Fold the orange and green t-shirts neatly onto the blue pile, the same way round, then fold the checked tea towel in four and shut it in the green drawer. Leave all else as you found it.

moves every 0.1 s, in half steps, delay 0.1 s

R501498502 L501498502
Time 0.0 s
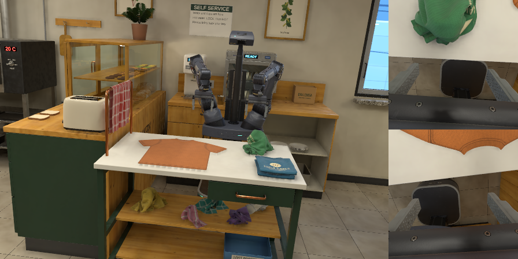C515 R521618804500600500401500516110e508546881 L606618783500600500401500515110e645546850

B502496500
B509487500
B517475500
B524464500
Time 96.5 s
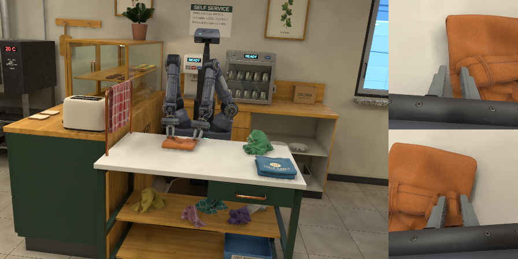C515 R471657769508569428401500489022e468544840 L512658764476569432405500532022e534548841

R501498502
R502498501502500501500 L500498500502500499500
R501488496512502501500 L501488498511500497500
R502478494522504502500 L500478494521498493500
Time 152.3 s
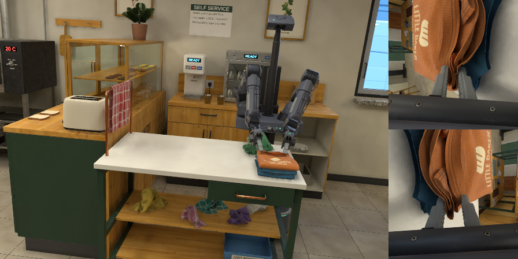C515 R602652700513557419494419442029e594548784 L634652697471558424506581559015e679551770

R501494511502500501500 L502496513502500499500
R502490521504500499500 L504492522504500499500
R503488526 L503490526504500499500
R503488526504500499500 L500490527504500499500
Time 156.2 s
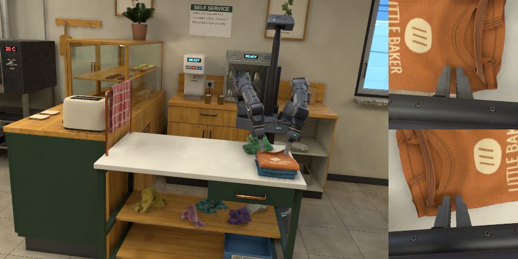C515 R602649693521595478485481403007e578563778 L632649688473595485515519597008e664564768

R502506521 L503506520e490494505
R503496526 L501498525500500500500
R503498526 L503498526
R504500524 L504498524
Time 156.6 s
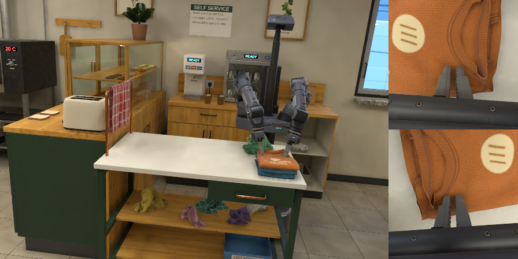C515 R602652696522595479485482403007e577562779 L632652691474596487515518597008e663562769

R504500524 L505500524
R504498524 L505498524
R505498524 L503498526
R505502526 L502502528
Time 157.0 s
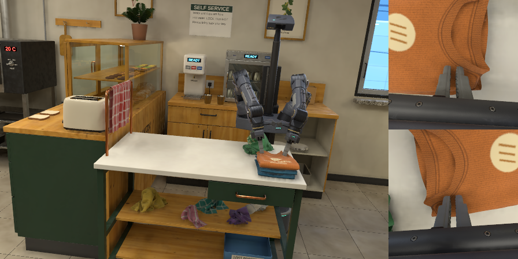C515 R603652701522595479485482403007e576557781 L633652696473596487515518597008e663557772

R504504528 L504506528
R504506528 L506506529
R505504526 L504506528
R504506528 L504506528
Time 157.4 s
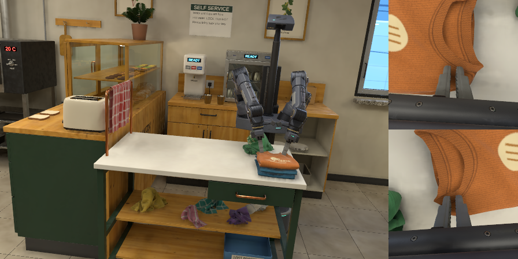C515 R604653707522595479485482403007e575554783 L634653702473595487515518597008e663553774

R504506528 L504506528
R504506530 L506508531
R504506530502500501500 L506506531
R504504528 L506506531
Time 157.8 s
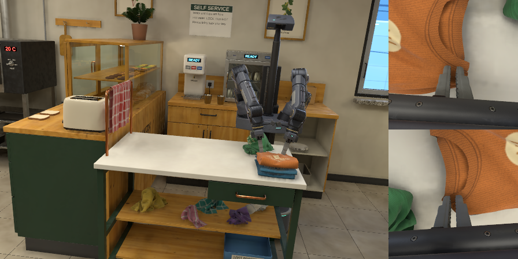C515 R605655713522595479485482403007e574551785 L635655708473595486515518597008e664549776

R504500528 L504502528
R505474520 L502476521502500501500e496484513
R503448511504500499500 L501448511504500499500
R502434509 L502434507504500499500
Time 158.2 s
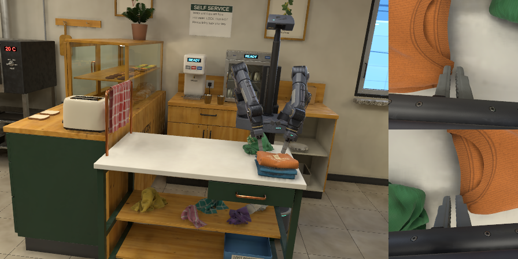C515 R606652718521596480485483403007e574545789 L636652713473596488515517597008e664544780

R502438507504500499500 L502438507504500499500
R503462505 L503462505
hold
hold
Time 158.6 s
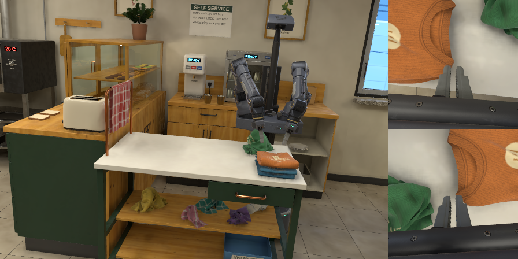C515 R606642719522596483485486402007e574541792 L636642714474596490515514598008e665540783

hold
R496496505500502500506 L503496505500500500506
R482484528503510503500 L510482524503492497500
R464472552507518504512 L518466540506482495512
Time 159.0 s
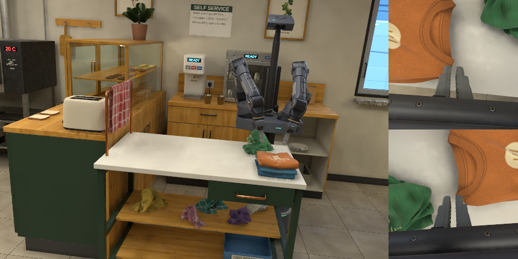C515 R606642719522596483484486402007e573541792 L636642714474596490515514598008e665540783

R455464564507522504500 L521458552506476493500
R455466562507524504509 L523460550506476493506e487464546
R455466562509524505500 L523460550506476493500
R458468561509522505506 L522462548506478493506
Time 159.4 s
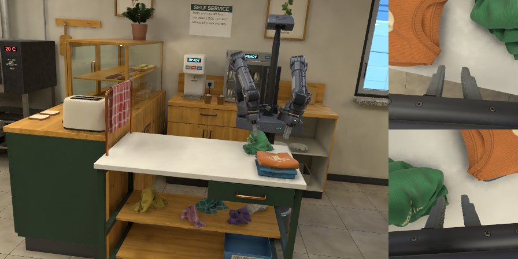C515 R597635731516597485469490405026e571531802 L640634724480597491500510600026e664531793

R457466563509524505500 L524460548508478494500
R457466563509524505506 L523460550508476494506
R457466563509522505500 L521460550506476493500
R455466562509522505506 L523460550507478491506e494478550
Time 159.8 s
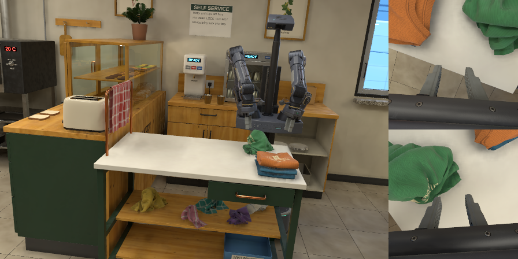C515 R587628745511599489453495412038e570523814 L645625734485599492482505598038e664524803

R455468562509522505500 L524460548508478494500e494480548
R457468563509522505506 L522462548508476494506e499482546
R455466562507524504500 L524460548506476493500e503482547
R459468557507522504500 L522464546506480493500
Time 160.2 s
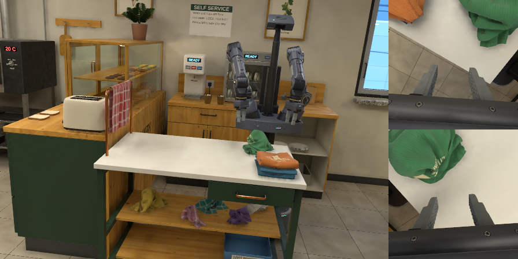C515 R576620760506600494437499422050e567516830 L651616746492600496463501593050e664517818

R477480535505512504500 L513478529506488495500
R494494513 L505492510
hold
hold
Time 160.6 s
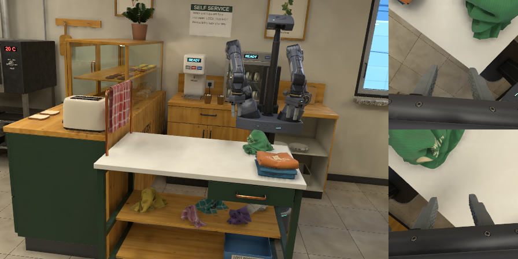C515 R572617766504600496431500428050e567515834 L653612751495600498456500590050e664516821

R501498502500500500500
hold
L492506483497494503504
L480518446491484508500
L473526421487476511507
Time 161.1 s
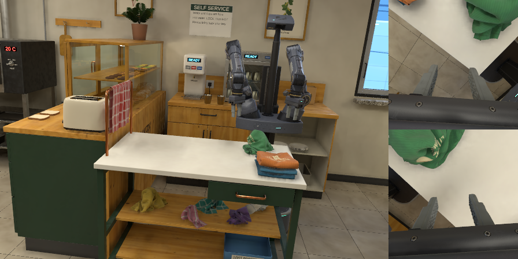C515 R572617766504600496431500428050e567515834 L652613748494600496453500588050e663518817

L469528412486474513500
L469526414486476513504e469538447
L468526416484476512500
L468526416484474512504
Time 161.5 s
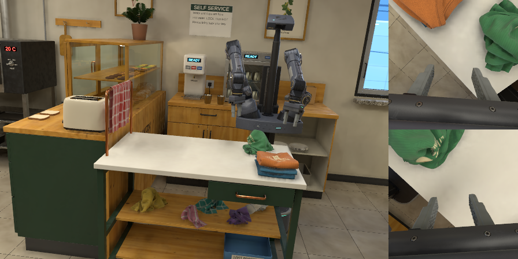C515 R572617766504600496431500428050e567515834 L645619729487598485437504578061e656526806

L469526412486474513500
L469526412486474513504
L469526414484474512500
L469526414484474512503e473558455
